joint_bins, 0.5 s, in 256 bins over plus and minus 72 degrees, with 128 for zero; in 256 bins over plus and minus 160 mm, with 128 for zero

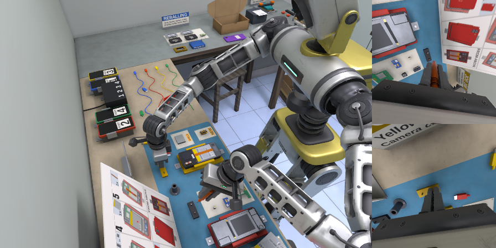R joints 61 3 -68 52 -125 87 42, 529 -28 828, 0 -1 -100, 5 -100 1, 3. L joints 47 59 -61 130 -132 78 136, 415 195 934, 44 -12 -89, 84 -29 46, 14. Torso joints 449. Base. Camera 523 553 1615, -12 -69 -71, -98 20 -3

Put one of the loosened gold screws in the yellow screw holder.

128 129 129 129 129 129 128 33 128 128 128 128 128 128 128 0 128 128 128 128
